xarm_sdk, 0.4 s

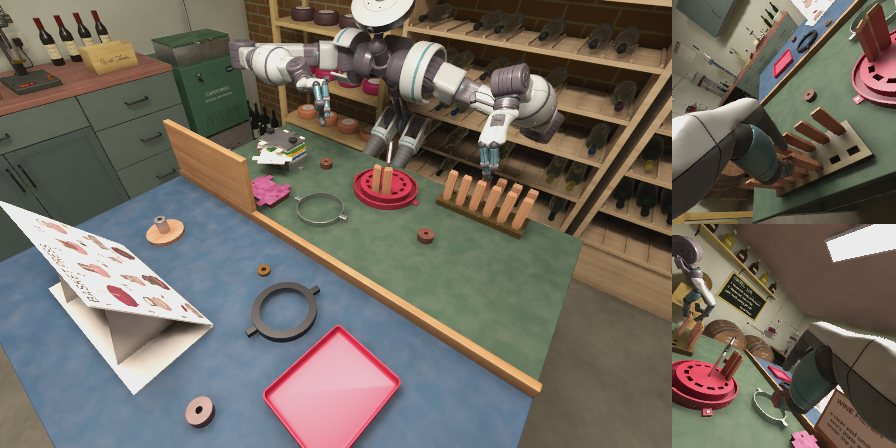R 654 107 194, 38 60 -71, 39 59 71, 24, tips 21 27 153, 22 89 154, 8 54 93. L 531 638 138, 3 28 -96, -99 -11 -7, 8, tips 21 -38 153, 23 -78 155, 9 -54 93. Base. Camera 1450 778 660, -58 -45 -67, -62 79 1
right.set_servo_cartesian([654.0, 107.3, 194.3, 134.8, -0.3, 146.9])
right.set_gripper_position(171)
right.move_thumb(21.2, 27.1, 153.5)
right.move_index(22.1, 88.5, 154.3)
right.move_middle(8.4, 54.3, 93.0)
left.set_servo_cartesian([531.2, 638.2, 137.8, -176.1, 16.1, -82.5])
left.set_gripper_position(54)
left.move_thumb(21.0, -38.0, 153.1)
left.move_index(23.3, -78.1, 155.2)
left.move_middle(8.9, -54.0, 93.2)
base.move(0.0, 0.0, 0.0)

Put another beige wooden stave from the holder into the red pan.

right.set_servo_cartesian([654.1, 107.3, 194.3, 134.8, -0.3, 146.9])
right.set_gripper_position(167)
right.move_thumb(21.5, 26.9, 153.2)
right.move_index(22.1, 88.8, 154.5)
right.move_middle(8.4, 54.3, 93.3)
left.set_servo_cartesian([531.0, 638.1, 116.7, -176.0, 16.0, -82.4])
left.set_gripper_position(0)
left.move_thumb(21.2, -44.8, 153.2)
left.move_index(24.6, -69.5, 155.3)
left.move_middle(8.9, -53.6, 92.8)
base.move(0.0, 0.1, 0.0)
